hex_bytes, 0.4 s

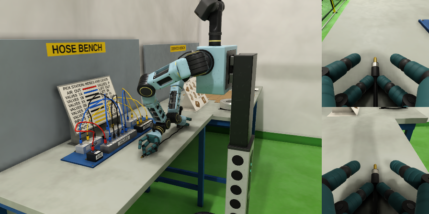R 160 546 1673, 44 39 81, 88 0 -48, 40, tips 19 -28 131, 19 28 131, -19 9 132, -19 -10 132. L -91 546 1208, -43 39 -81, -88 -1 47, 40, tips 19 28 131, 19 -28 131, -19 -10 131, -19 10 131. Base. Camera 574, -1 25 97, 100 2 0

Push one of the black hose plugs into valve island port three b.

89A7FD81B807482806A3B8008008008008008008008008008008008008997FB8157FE48B805A3C800800800800800800800800800800800800800800800
